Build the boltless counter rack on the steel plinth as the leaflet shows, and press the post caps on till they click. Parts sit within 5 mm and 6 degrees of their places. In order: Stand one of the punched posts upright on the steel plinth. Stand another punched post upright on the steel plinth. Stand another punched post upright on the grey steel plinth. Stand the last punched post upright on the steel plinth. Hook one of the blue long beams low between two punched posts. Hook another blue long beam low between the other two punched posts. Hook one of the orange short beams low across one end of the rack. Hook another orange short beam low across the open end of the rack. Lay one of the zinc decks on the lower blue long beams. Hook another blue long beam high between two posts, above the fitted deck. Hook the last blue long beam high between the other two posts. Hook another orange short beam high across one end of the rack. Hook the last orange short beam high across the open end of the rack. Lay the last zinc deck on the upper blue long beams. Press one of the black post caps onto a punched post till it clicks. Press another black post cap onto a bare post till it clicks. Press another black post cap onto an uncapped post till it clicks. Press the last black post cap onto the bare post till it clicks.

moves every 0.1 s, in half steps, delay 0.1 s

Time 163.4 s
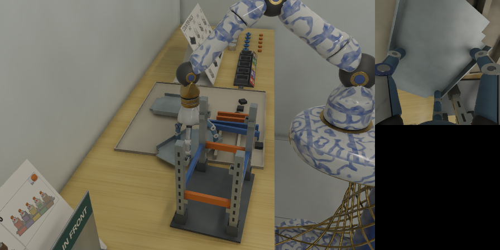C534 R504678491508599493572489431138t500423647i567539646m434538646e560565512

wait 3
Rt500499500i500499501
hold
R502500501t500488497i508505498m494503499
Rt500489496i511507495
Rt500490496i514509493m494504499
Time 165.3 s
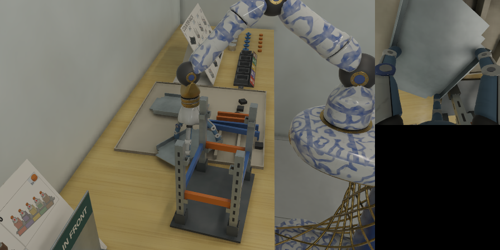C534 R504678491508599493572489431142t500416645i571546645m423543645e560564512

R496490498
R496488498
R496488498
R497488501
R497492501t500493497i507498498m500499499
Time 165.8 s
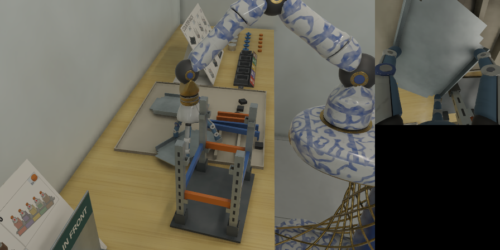C534 R503676490508599493572489431142t500414644i569546646m421548643e561564512

Rt500496498i511496497m500497500
Rt500499500i507496499m501496501
Ri502499500m502498501
Rt500501501
hold
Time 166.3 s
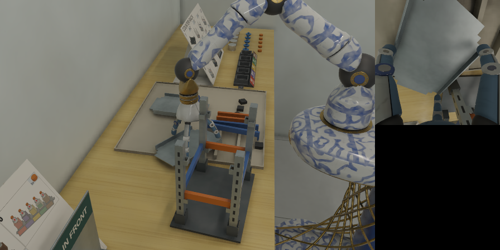C534 R502675490508599493572489431142t500409643i577543644m423544644e561564512

Rt500489492i492496503m508496503
Ri491495503m509495503
Ri491496503m509495503
Ri492496502m508495502
Ri492496501m508495501
Ri493496501m507495501
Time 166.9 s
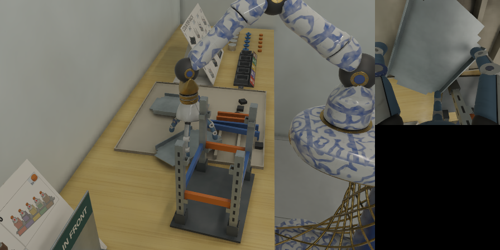C534 R502675490508599493572489431142t500398635i566538647m434538647e561564512

Ri493496500m507496500
Ri493496500m507496500
Ri493496499m507496499
Ri493496499m507496499
Ri494497499m505497499
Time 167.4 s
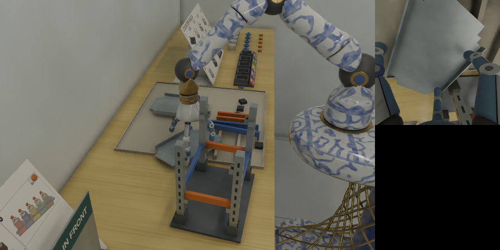C534 R502675490508599493572489431136t500398635i555531647m446531647e561564512

hold
hold
Rt500511507
Rt500507505
hold
hold
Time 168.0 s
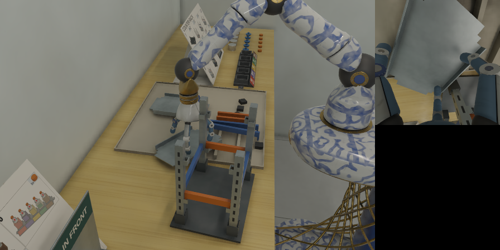C534 R502675490508599493572489431125t500406640i550529647m449529647e561564512

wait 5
R501498498
R504498495498502499500
R506498492497504496500
R506498492497504496500
R505500494
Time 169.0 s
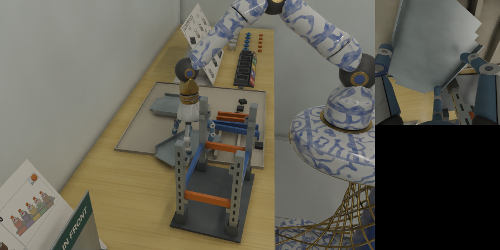C534 R504675489509599491570487430125t500405640i550529647m449529647e561563512

R505500494498502499500
R503502493496502498500
R502506496499502497500
R501510498
R501510498500500500500
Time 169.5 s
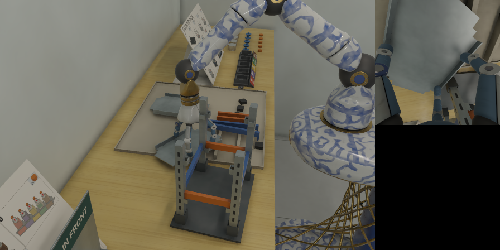C534 R504676487511599490568485429125t500405640i550529647m449529647e560564512

R502510501
R502510501
R501510498
R501508498
R500500500t500501501
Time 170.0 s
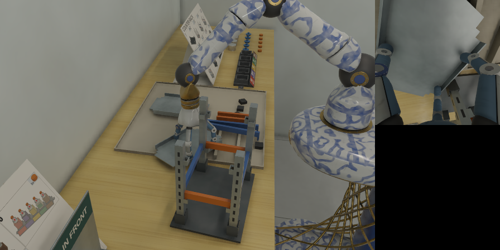C534 R505678487511599490569485429125t500405639i550529646m449529647e559565512

Rt500506504
Rt500511507i499499501
Rt500510506
hold
Rt500499500
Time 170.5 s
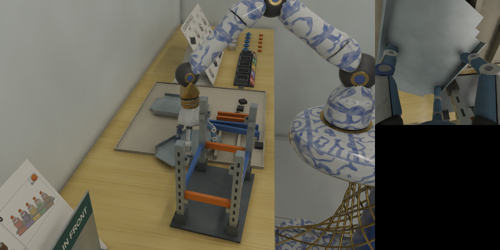C534 R505678487511599490569486429120t500412645i550529647m449529647e559565512

Rt500492496i507504501m491505500
Rt500486492i504502502m495503502
Rt500482487i503502502m495503501
Rt500482485i502502502m497502501
Rt500482484i502504501m497504501
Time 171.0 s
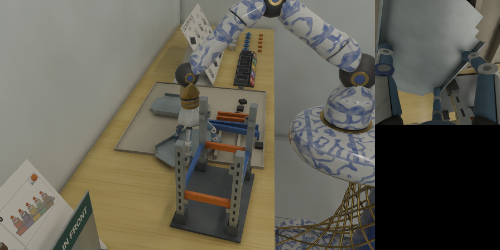C534 R505678487511599490569485429133t500401638i554529649m444530648e559565512

Rt500486488i504507501m498508501
R499502502t500491491i507513498m497513499
hold
hold
hold
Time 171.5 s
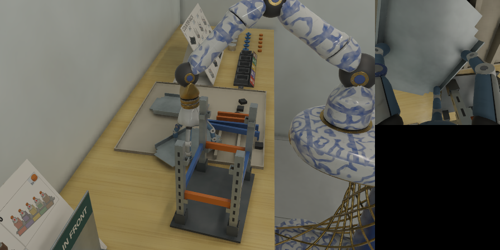C534 R504678487511599490568485429133t500403636i555530650m444531650e559565512

R502502501
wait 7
R502498501
R502492501
R499488502
R497486501
R498486499
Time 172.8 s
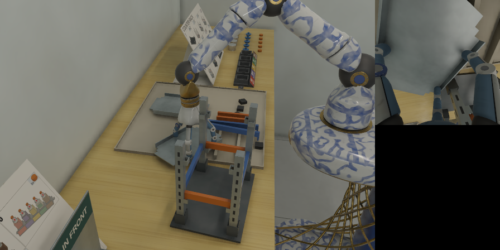C534 R504676488511599490569485429133t500403636i555530650m444531650e560564512

R498484499
hold
hold
hold
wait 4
R499490502
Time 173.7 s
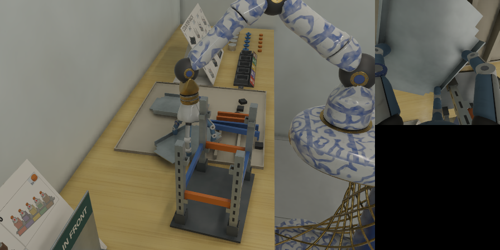C534 R504675487511599489569485429133t500403636i555530650m444532650e561564512

R498482504501500503500
R496474505
R496466505
R492456507501500503500
R491450509503500504500
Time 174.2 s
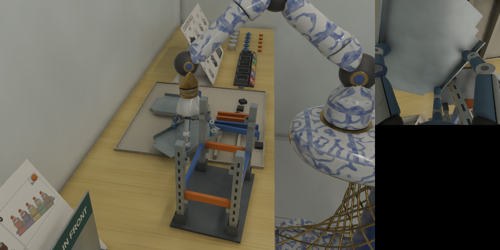C534 R503667489509599490569486429133t500403636i555530650m444532650e564560512

R492450507503500504500
R492452507
R493458505501500503500
R496468505
R496476503502500501500
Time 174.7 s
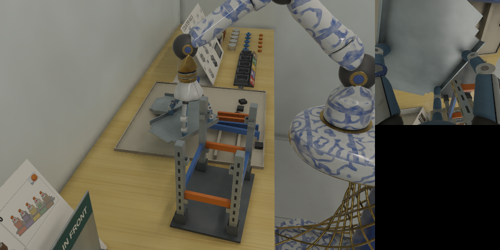C534 R501656491506599491569489428133t500403636i555530650m444532650e568555512

R496484503
hold
hold
hold
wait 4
R502488501
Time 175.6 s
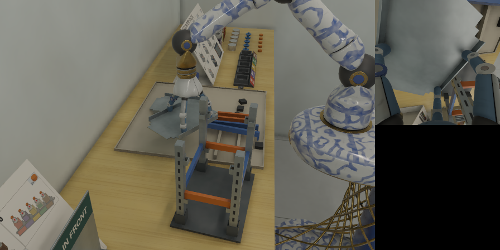C534 R500654491507599492569489428133t500403636i555530650m444532650e568555511

R502478501
R502466501502498501500
R500456500502496501500
R500444500
R501434503500496500500
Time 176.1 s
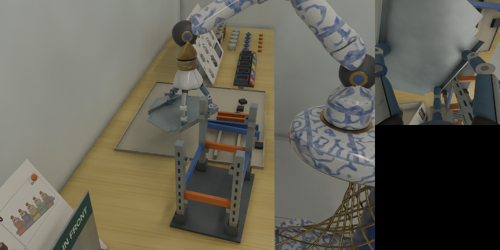C534 R500644491506600492570490429133t500403636i555530650m444532650e571552511

R502428501
R502426501500496500500
R502426501500496500500
R502426501500496500500
R502426501500494500500
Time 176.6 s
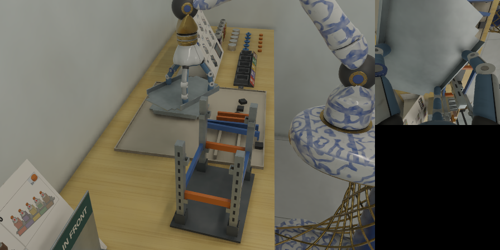C534 R501624491507599492573490432133t500403636i556530650m444532650e576547509

R501426498
R503428495500494500500
R506430487500492500500
R509438471500490500500
R515450454500486500500
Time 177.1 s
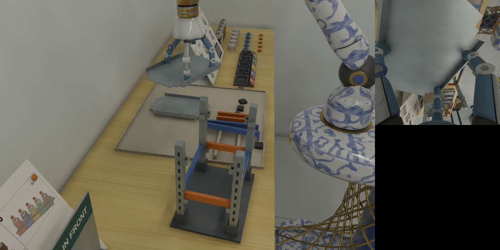C534 R502605488507599492577490437133t500403636i556530650m444532650e578545506

R519468442501484498500
R520484434500484500500
R520492430500484500500
R522496431500484500500
R520498430500484500500
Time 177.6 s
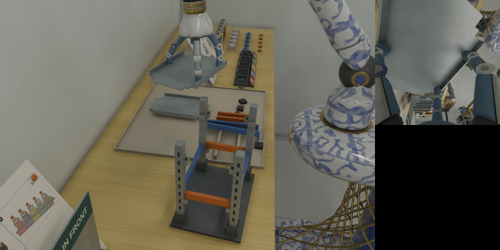C534 R507601470508599494586490450133t500403636i556530650m444532650e579543500

R520498430500484500500
R522498431500484500500
R522498431499484502500
R521498433499486502500
R519500438500486500500
